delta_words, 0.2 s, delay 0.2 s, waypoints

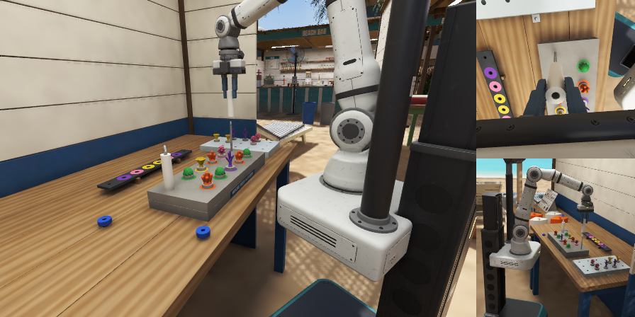R -31 47 917, 0 100 0, 92 0 -40, 24. Base. Camera 314, -1 31 95, 100 2 0

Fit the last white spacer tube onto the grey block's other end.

R down 15 tipleft 1 close 7 B499500500
